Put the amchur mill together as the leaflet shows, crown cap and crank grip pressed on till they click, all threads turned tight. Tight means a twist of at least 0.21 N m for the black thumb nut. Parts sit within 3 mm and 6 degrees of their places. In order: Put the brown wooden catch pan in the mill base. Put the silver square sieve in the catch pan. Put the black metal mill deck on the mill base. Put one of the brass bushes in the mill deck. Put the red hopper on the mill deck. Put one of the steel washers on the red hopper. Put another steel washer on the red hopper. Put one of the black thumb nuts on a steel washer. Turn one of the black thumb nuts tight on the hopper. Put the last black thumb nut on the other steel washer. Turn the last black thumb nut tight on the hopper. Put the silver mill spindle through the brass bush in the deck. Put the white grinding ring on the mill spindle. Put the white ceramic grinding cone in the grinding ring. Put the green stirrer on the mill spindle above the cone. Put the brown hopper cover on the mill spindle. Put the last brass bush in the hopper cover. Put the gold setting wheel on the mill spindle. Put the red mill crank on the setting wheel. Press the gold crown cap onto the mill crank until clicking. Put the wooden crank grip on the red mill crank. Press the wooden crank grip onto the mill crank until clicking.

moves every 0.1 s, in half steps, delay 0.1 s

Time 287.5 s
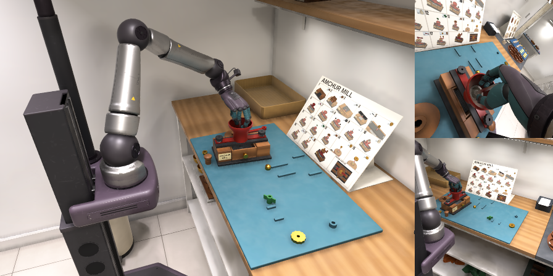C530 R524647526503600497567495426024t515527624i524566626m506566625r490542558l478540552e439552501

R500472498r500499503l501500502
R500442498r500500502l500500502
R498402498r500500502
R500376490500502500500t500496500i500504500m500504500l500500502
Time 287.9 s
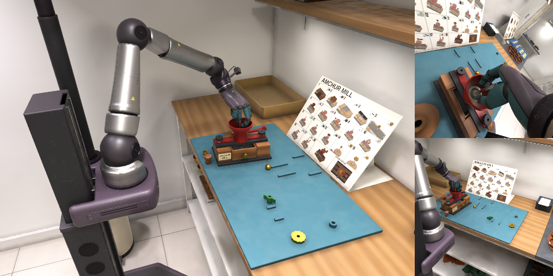C530 R525643526503600497567495426024t515527624i524567626m506566625r490540562l478540557e439551500

R506376464500514500500r500500502
R512398430500530500500r500500502l501500501
R520458396502548500500
R526518374502560502500
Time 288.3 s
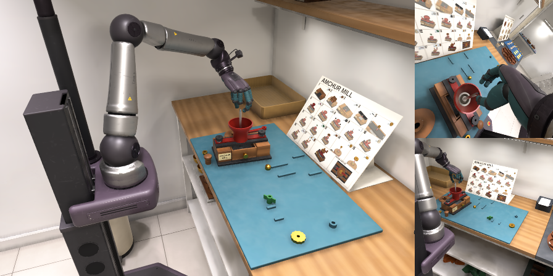C530 R525625522503600497563495423031t515524624i524570626m506570625r490540565l478540559e437547493

R528564364502570502500l500499501
R530584360502578502500
R528590358502584500500
R528592356502586500500
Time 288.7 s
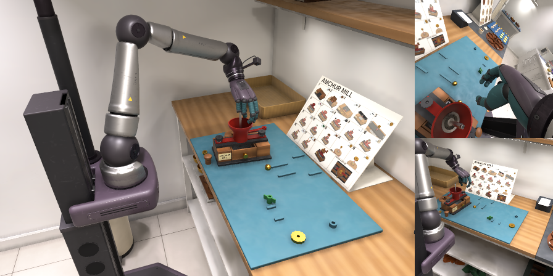C530 R530631503501600497533497406032t515524624i524571626m506570625r490540566l478539560e443548494

R528592356502586500500
R528592358504586500500
R528592358504582500500
R528594360504578500500
